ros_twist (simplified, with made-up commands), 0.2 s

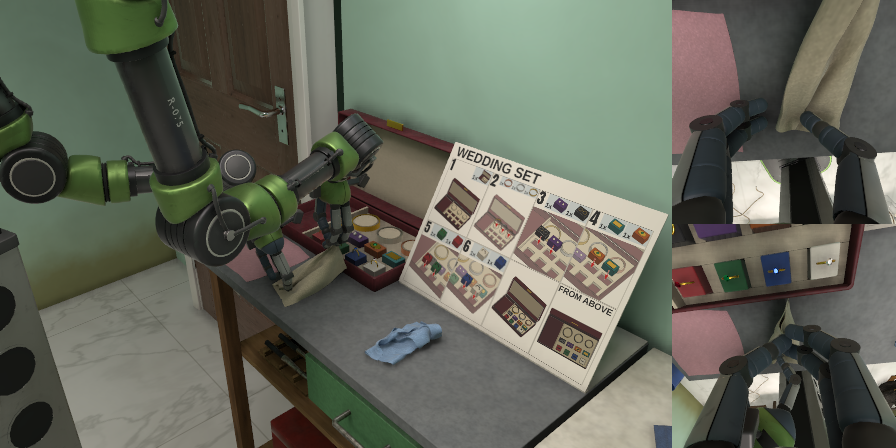R 495 -219 895, -6 3 -100, -39 -92 0, 0, tips 0 0 143, 12 10 145, -12 4 146. L 425 -143 822, 21 -9 -97, -51 -86 -3, 36, tips 0 27 145, 12 -26 147, -12 -26 147. Camera -424 -798 1514, 75 46 -47, 51 -86 -4

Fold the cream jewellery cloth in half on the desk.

right_twist: {linear: {x: 0.000, y: 0.000, z: 0.000}, angular: {x: 0.00, y: 0.00, z: 0.00}}
right_gripper: {position: 0.000}
right_thumb: {thumb_x: 0.000, thumb_y: 0.000, thumb_z: 0.000}
right_index: {index_x: 0.000, index_y: 0.000, index_z: 0.000}
right_middle: {middle_x: 0.000, middle_y: 0.000, middle_z: 0.000}
left_twist: {linear: {x: -0.001, y: 0.001, z: -0.006}, angular: {x: 0.00, y: 0.00, z: 0.00}}
left_gripper: {position: 0.036}
left_thumb: {thumb_x: 0.000, thumb_y: 0.000, thumb_z: 0.000}
left_index: {index_x: 0.000, index_y: 0.000, index_z: 0.000}
left_middle: {middle_x: 0.000, middle_y: 0.000, middle_z: 0.000}
